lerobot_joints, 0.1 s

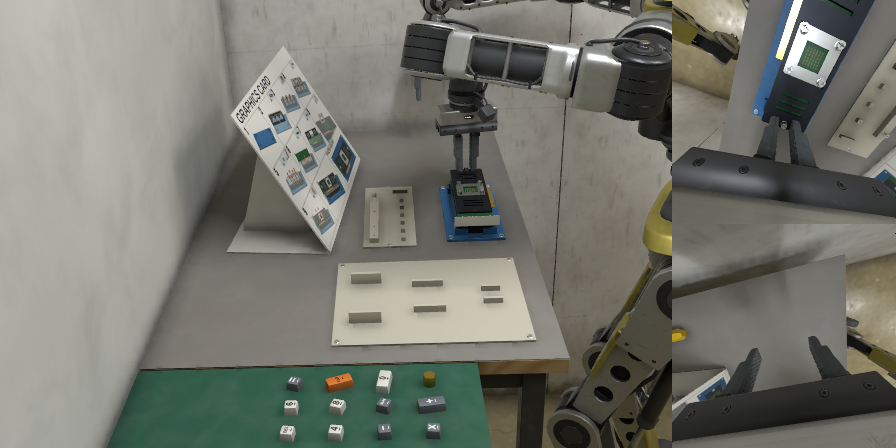R joints 93 32 -97 67 -85 86 -83, 560 -214 121, 0 0 -100, -88 -48 0, 67. L joints 98 13 -111 97 -84 70 -151, 397 2 64, 0 0 -100, 81 59 0, 16. Torso joints 434. Base. Camera -186 1391 722, 48 -75 -46, -86 -51 -7
{"right_j1.pos": 93.1, "right_j2.pos": 32.0, "right_j3.pos": -97.4, "right_j4.pos": 67.4, "right_j5.pos": -85.4, "right_j6.pos": 85.6, "right_j7.pos": -83.4, "right_grip.pos": 61, "left_j1.pos": 97.8, "left_j2.pos": 12.5, "left_j3.pos": -111.1, "left_j4.pos": 97.4, "left_j5.pos": -84.4, "left_j6.pos": 69.8, "left_j7.pos": -151.4, "left_grip.pos": 14, "t1.pos": 434.3, "forward.pos": 0.0, "left.pos": 0.0, "turn_left.pos": 0.0}

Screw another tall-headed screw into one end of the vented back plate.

{"right_j1.pos": 93.1, "right_j2.pos": 32.0, "right_j3.pos": -97.4, "right_j4.pos": 67.4, "right_j5.pos": -85.4, "right_j6.pos": 85.6, "right_j7.pos": -83.4, "right_grip.pos": 61, "left_j1.pos": 98.0, "left_j2.pos": 12.6, "left_j3.pos": -111.0, "left_j4.pos": 97.5, "left_j5.pos": -84.2, "left_j6.pos": 69.9, "left_j7.pos": -151.4, "left_grip.pos": 20, "t1.pos": 434.3, "forward.pos": -0.1, "left.pos": 0.0, "turn_left.pos": 0.0}
